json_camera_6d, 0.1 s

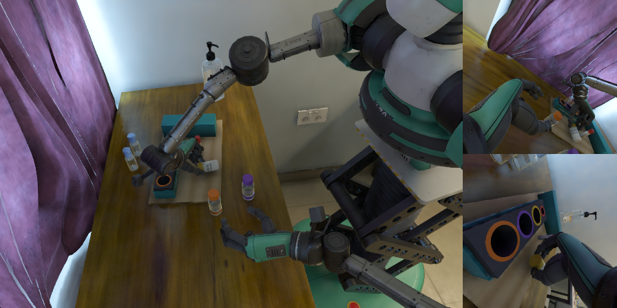R -94 37 958, 59 45 67, -23 -70 67, 26, tips 15 25 124, 24 66 125, 6 65 125, -10 42 56, -22 42 51. L 18 148 732, -49 -40 77, 85 -42 33, 54, tips 15 -12 125, 24 -82 126, 6 -81 125, -10 -40 66, -22 -39 59. Base. Camera 1508, -6 -70 -72
{"right": {"position": [-0.094, 0.037, 0.958], "rotation": [-0.772, 0.555, 0.311, -0.231, -0.701, 0.675], "gripper": 0.026, "thumb": [0.015, 0.025, 0.124], "index": [0.024, 0.066, 0.125], "middle": [0.006, 0.065, 0.125], "ring": [-0.010, 0.042, 0.056], "little": [-0.022, 0.042, 0.051]}, "left": {"position": [0.018, 0.148, 0.732], "rotation": [-0.193, -0.816, -0.545, 0.848, -0.418, 0.326], "gripper": 0.054, "thumb": [0.015, -0.012, 0.125], "index": [0.024, -0.082, 0.126], "middle": [0.006, -0.081, 0.125], "ring": [-0.010, -0.040, 0.066], "little": [-0.022, -0.039, 0.059]}, "base": [0.000, 0.000, 0.000]}

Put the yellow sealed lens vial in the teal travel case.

{"right": {"position": [-0.096, 0.023, 0.943], "rotation": [-0.770, 0.556, 0.312, -0.232, -0.700, 0.676], "gripper": 0.011, "thumb": [0.016, 0.038, 0.121], "index": [0.023, 0.059, 0.124], "middle": [0.006, 0.058, 0.123], "ring": [-0.010, 0.043, 0.056], "little": [-0.021, 0.041, 0.051]}, "left": {"position": [0.018, 0.148, 0.732], "rotation": [-0.192, -0.816, -0.544, 0.848, -0.418, 0.327], "gripper": 0.055, "thumb": [0.015, -0.012, 0.125], "index": [0.024, -0.083, 0.125], "middle": [0.006, -0.082, 0.126], "ring": [-0.010, -0.040, 0.066], "little": [-0.021, -0.039, 0.059]}, "base": [0.000, 0.000, 0.000]}
